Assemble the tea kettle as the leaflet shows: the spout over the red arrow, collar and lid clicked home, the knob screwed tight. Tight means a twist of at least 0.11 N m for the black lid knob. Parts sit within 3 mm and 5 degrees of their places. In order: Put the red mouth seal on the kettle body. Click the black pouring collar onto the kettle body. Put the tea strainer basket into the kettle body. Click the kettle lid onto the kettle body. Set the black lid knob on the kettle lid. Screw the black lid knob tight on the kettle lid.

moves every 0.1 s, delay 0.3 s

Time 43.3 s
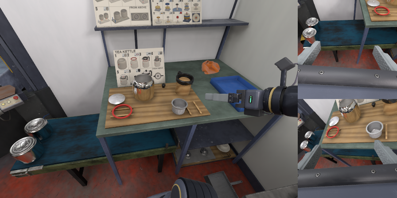C540 R561570336449550571586532539110e551550228 L402584252489549587599509508110e485552190 E471540

hold
R500497501 L500498501
R500491500e500492500 L500492501e500492500
R499484500e500483500 L499483500e500483500
R499477500e500478500 L499477500e500478500
R499475501e500478501 L499475500e500479500
R500476501e500479501 L500475501e500479500
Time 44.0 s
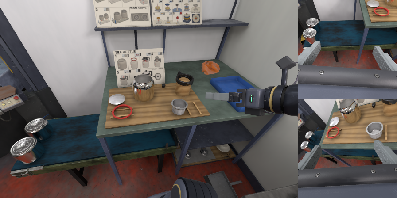C540 R561569336449550571586532539110e551551228 L402584252489548587599509508110e485553190 E471540

R500478501e500479500 L500478501e500479500
R499479500e500479500 L500480501e500479500
R499479500e500479500 L499480500e500479500
R499480501e500479500 L499479500e500479500
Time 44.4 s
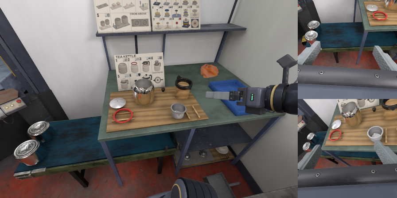C540 R561568336449550571586532539110e551551228 L402582252489549587599508508110e485553190 E471540

R499483501e500480500 L499482500e500479500
R499489501e501483499 L500489501e500482499
R500495500
R500499500
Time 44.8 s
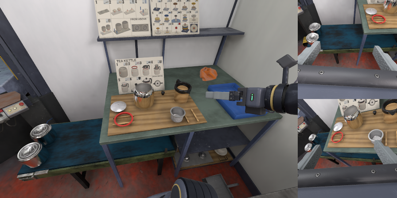C540 R561568336449550571586532539110e551551228 L402583252489549587599509508110e485553190 E471540

hold
hold
hold
B502500498
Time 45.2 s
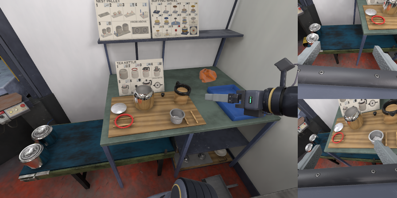C540 R561570336449550571586532539110e551550228 L402584252489549587599509508110e485552190 E471540

B509500490
B521501478
B534501464
B546501452
B554501444
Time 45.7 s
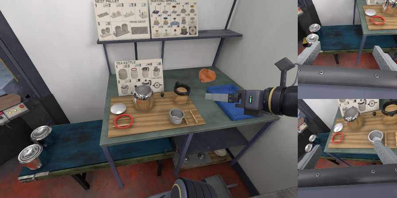C540 R561570336449549571586532539110e551550229 L402584252489548587599509508110e485552191 E471540

B560501437
B562500435
B563500433
B562500434
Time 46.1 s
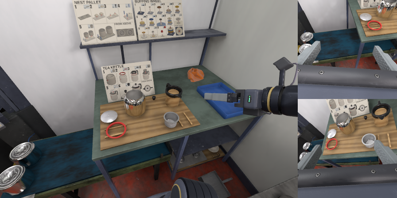C540 R561570337449550571586532539110e551550229 L402584252489548587599509508110e485551191 E471540

B557500440
B550500448
B539501459
B528501471
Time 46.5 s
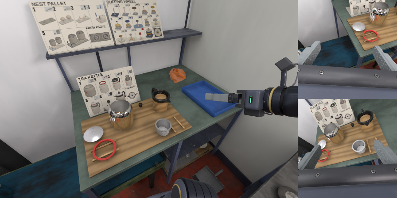C540 R561570336449550571586532539110e552550228 L402584252489549587599509508110e486552190 E471540

B515501484
hold
hold
hold
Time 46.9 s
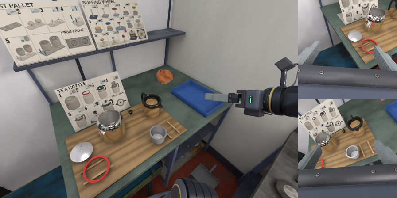C540 R561570336449550570586532539110e552550227 L402584252489549587599508508110e486552189 E471540

L499500501
hold
hold
hold
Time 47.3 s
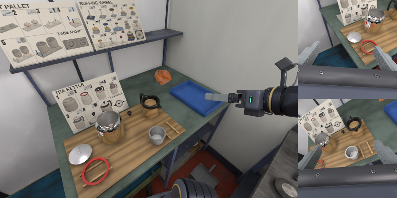C540 R561570336449549571586532539110e551550228 L402584252489548587599509508110e485552190 E471540

E502501
E518507
E544518
E566527
E570529
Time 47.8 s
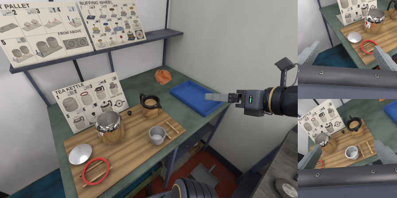C540 R561570336450550571586532539110e551550228 L402584252489548587599509508110e485552190 E471540

E553521
hold
hold
hold
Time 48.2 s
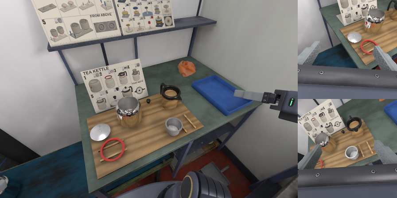C545 R583568321467550580593532519110e550548218 L409582275509549587599509486110e477550196 E484545

hold
hold
hold
hold
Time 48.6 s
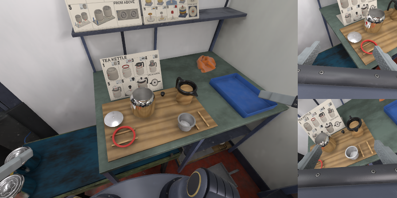C547 R592567313475550583594532509110e548547214 L414582285518549586597509475110e473549199 E490548

L499500502
L498500505
L497501511
L496502517
L495503523
L494504529501500499500e482488512
L494507534e479486515
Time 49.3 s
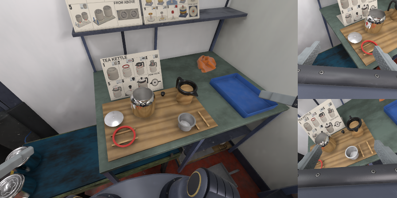C547 R592567313475550583594532509110e548547214 L414582287517548586597509475110e472548200 E490548

L495510538501500498500e475486517
L496512541501499498500e471487519
L497516544501499497500e468487521
L500520547500498496500e465488525
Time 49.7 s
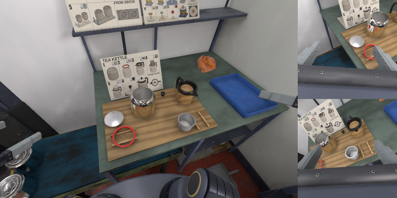C547 R592567313475550583594532509110e548547214 L411584299518548586597508475110e464543205 E490548

L503526549499498495500e462489528
L506530547498497494500e461492530
L510535544496497494500e460495532
L515539541495496493500e458498535
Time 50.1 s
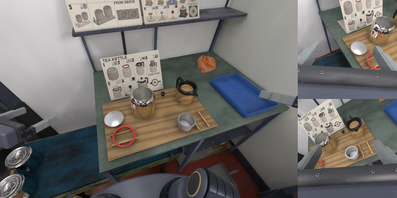C547 R592567313475550583594532509110e548547214 L411591318520547586597503476110e450537214 E490548

L520544537493496492500e458502537
L524547532491496492500
L525548525490496495500
L526550520488496500500
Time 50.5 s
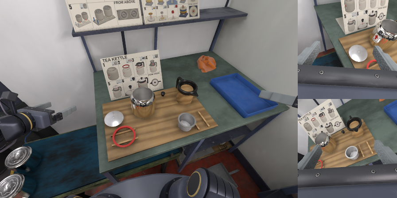C548 R592567313475550583594532509110e548547214 L415606337521549584598493480110e432535228 E490548

L525546513488498505500e465516536
L525541507488499506500e467519533
L523538500487500506500e471520532
L524534496487501507500e475521531
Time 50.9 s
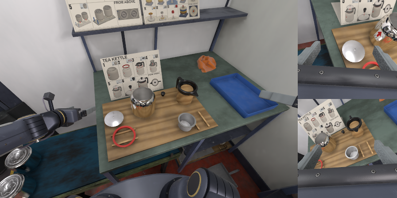C548 R592567313475550583594532509110e548547214 L425627349520560577598483488110e415539245 E490548

L524529492488501506500e478522528
L523525489489502505500e480523527
L521520488489503505500e483522524
L518516487490503505500e486520521
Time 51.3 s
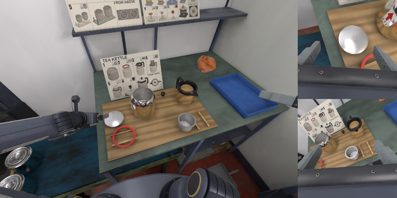C548 R592567313475550583594532509110e548547213 L435643350513575565599491491110e403547259 E490548

L516512487491503504500e488519519
L514509487492503503500e489517516
L511507488493503502500e492515513
L508506490495503502500e494512510
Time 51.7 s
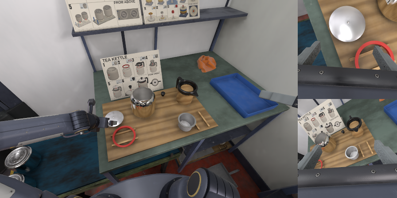C548 R592567313475550583594532509110e548547213 L445652345509586551599497488110e395557270 E490548

L506504493496502502500e496509507
L504501496e498506504
L502500498
hold
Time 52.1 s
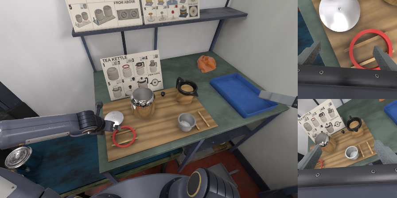C548 R592567313475550583594532509110e548547213 L449656340507591542599499484110e391563275 E490548

hold
R501498506502501497500 L502506499500501500460
R502496513504503494496 L503513498500501500460
R502495520506505491500 L504521498499501500460
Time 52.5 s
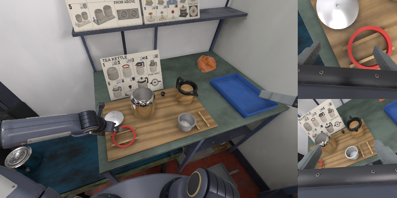C548 R592567313475550583594532509110e548547213 L450657339507591540599500483110e391565276 E490548

R503493526508506488493 L505526498499502500460
R503493532509507486500 L504526498500502500460
R504493534508507486490 L502521499500501500469e496519514
R504495534508506485500 L501516499500500500500
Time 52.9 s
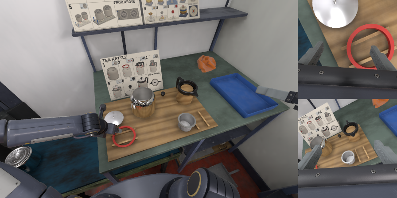C548 R593566318482547586597524507110e547547214 L451662339507592539598500482090e390568280 E490548

R503498535507506485497 L500512499500500500460
R503500537507506485500 L500506499500500500460
R503502539506506485497 L500501500500500500469
R502504537505505485500
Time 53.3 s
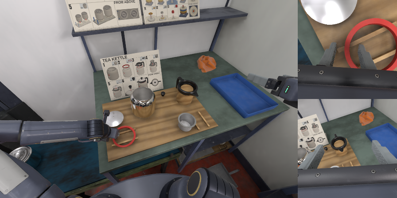C548 R594563333500538592600503499100e548545216 L453672338508592539598500480045e389575287 E490548

R501505532504505486500
R500505525503504489500
R501503516502502493500
R500501507502501497500
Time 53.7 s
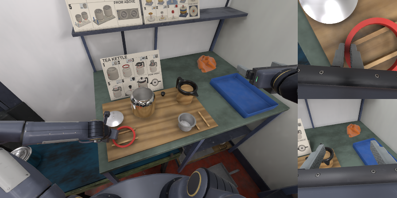C548 R595564349515529595598481490094e554542223 L453673338508592539598500480011e389577288 E490548

hold
R500499499500500500500
hold
R500500499
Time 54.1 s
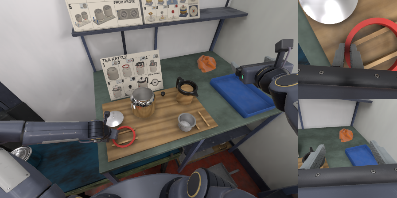C548 R596566357522523595594470485094e559539228 L453673338508592539598500480011e389577287 E490548

hold
hold
R501499498 L500499498
R501499497
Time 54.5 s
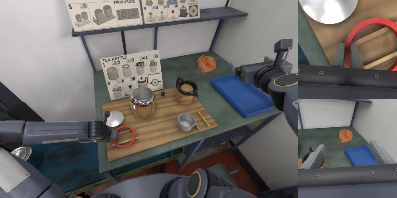C548 R596566358522523595594470485094e559539228 L453673338508592539598500480011e389577288 E490548

hold
L501499499
hold
hold
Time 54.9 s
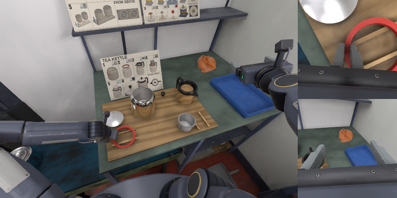C548 R596566357522523595594470485094e559539228 L453673338508592539598500480011e389577287 E490548

R500502507501501497497 L500492499
R500506516501503494494 L500484499
R500511528500504491500 L500473500
R500514537500505488492 L500464503500499500500
R499518542500506487500 L501457509e506477481
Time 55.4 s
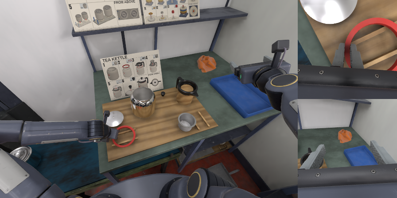C548 R596566360524522595593468484094e560539229 L453671338508592539598500480011e389575287 E490548

R497522545498506487496 L501454515500498500500e505482484
R496525544496506489500 L501457522500498500500e506489492
R496528541493505491496 L502461528e506496501
R494530540490504493500 L502465534500499500500e506501510
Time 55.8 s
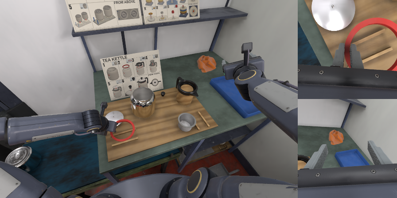C548 R595574376535518592585452478079e564535247 L453655341507592539598500481011e392566279 E490548

R492532538487503495497 L502469537500498500500e507504518
R491532532485501498500 L501472539501498500500e508507522
R489531528483499499500 L501473541501498500500
R488529523484497500500 L501475539
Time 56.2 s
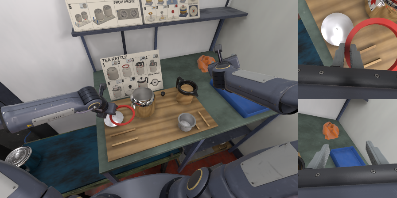C548 R593586395544524587576439479072e579538271 L453639354507592538599500483011e394563279 E490548

R488528521484496502500e510519532 L502476537501499500500
R489524516485495503500 L502480531501499500500
R491519511487495503497 L501486522
R492512506491496502500 L499491511
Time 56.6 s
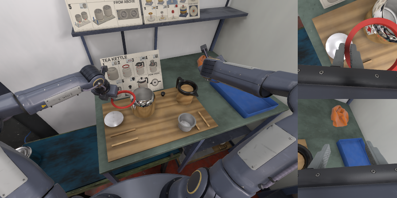C548 R588600407542544579576435496072e587546289 L454628371506592539599500485011e398566288 E490548

R494507503494497502500 L499497503500499500500
R496503501497498501500
L500499498
hold
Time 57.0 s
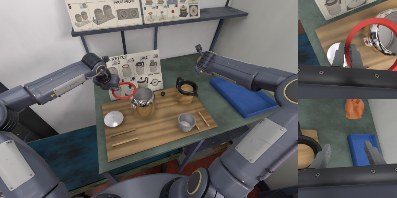C548 R585608412536559572578439512069e589552297 L454623380505592539599500486011e403568295 E490548

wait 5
R500498499
hold
hold
hold
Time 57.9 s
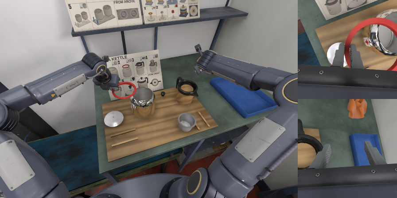C548 R584609412535561572579440513069e590552299 L454623380505592539599500487011e403568295 E490548

R498502499498499501500 L509502503
R495506501495497502500 L519505507
R492511503491495503500 L531508512
R490515504488493504500 L540512515
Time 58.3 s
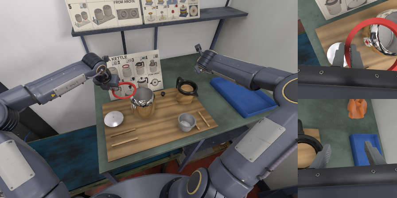C548 R584609412534561571579440514069e590552299 L455623380505592539599500487011e403568295 E490548

R488516503488491506500 L542516515
R487516502488490507500 L538518513501500500500
R486514500488489507500 L525517508
R484513499488489507500 L512515504
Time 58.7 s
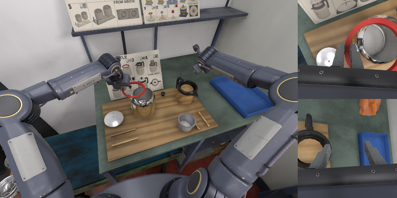C548 R581614414525572564580447529069e591556302 L469627386505592539599500487011e411571304 E490548

R484513497489489508500 L503514500
R484512496490488508500 L500512499
R485510495491488509500 L499511498
R485508494492488510500 L499509499
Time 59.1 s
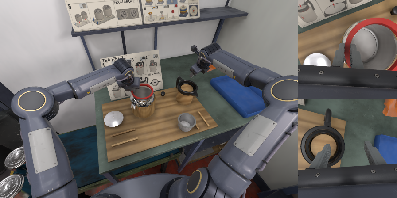C548 R574621414507585553578463550069e594563308 L479635389505592539599500487011e420575311 E490548

R486508494493487510500 L499506499
R487507494493488510500
R487506494493489510500 L499501498
R488505494494489509500
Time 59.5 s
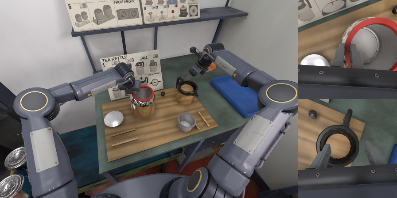C548 R568626413486590540572481567069e597570313 L479639389506592540599499487011e419577312 E490548

R491503495496492506500
R494502496498495504500
R496500497499497502500
hold
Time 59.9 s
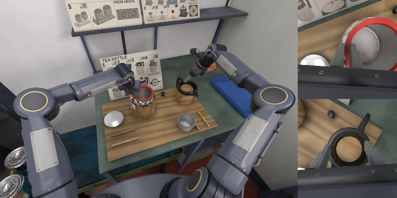C548 R563629411468591528561497579069e599578317 L479639389506592540599499487011e419577312 E490548

R499499499
hold
hold
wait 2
R498499499
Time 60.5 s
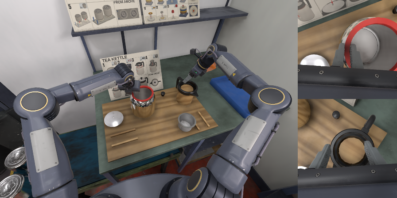C548 R562629410465590525558500582069e599581318 L479639389506592540599499487011e419577312 E490548

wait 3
L498500498
L498499498
hold
L498499498
hold
L498500498
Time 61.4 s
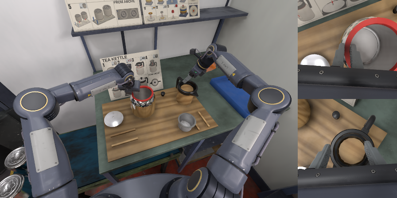C548 R562629410465590525558500582069e599581318 L478639389505592540599500487011e419577312 E490548

hold
hold
L499500499500500500524
hold
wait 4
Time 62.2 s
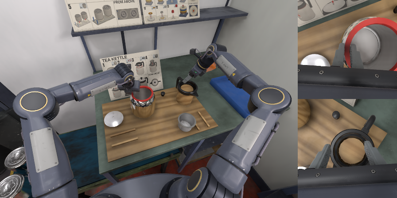C548 R562629410465590525558500582069e599581318 L478639389505592540599500487011e419577312 E490548

hold
hold
R502502498500501500500 L499495498e499503502
R506507498 L499488498
R509514498500501500500 L495484496
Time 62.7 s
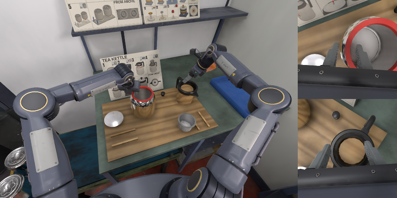C548 R562629410465590525558500582069e599581318 L478640389505592539599500487035e419577312 E490548

R510523498500502500500 L488483491500499500500
R507526498500502500500 L478492483500497500497
R504526498 L468506475501495500500
R500520499 L463519472501494500500
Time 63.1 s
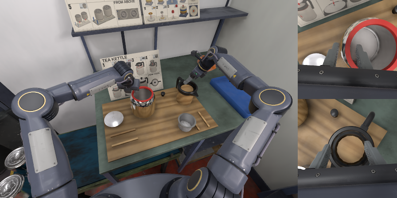C548 R564633410465590526559500581069e601582318 L477636388505592540599500487035e418576311 E490548

R499516499 L462525471501494500500
R499509499500501500530 L464525472501495500496
L466524473501496500500
L469522475500496500500
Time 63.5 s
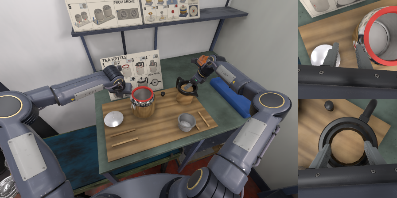C548 R567644410465590526560500580069e604586318 L465638380502591541600500494033e408571302 E490548

L476518480e484502485
L484511488500499500500
L493504494
L499500498500499500500
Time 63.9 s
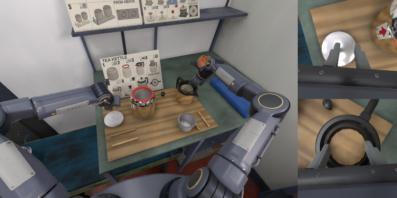C548 R567646410465590526561500579079e604587318 L451648368500591542600500501029e399569292 E490548

hold
hold
hold
hold
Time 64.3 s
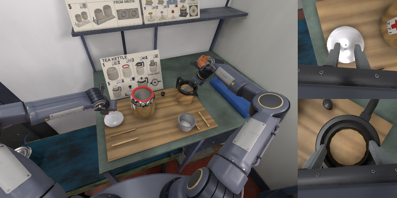C548 R567646410465590526561500579089e604587318 L447651365499591542600500502029e396569289 E490548

hold
hold
L498499499
hold
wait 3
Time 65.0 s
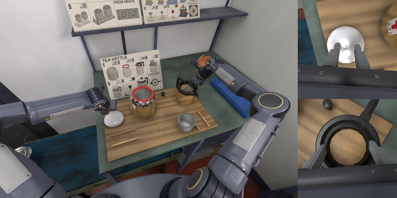C548 R567646410465590526561500579089e604587318 L447651366499591542600500502029e396569289 E490548

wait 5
R500490499
R499481498
R496471497500503500500
R492468494500507500500
R484470489501511500500
R476476483501515500500
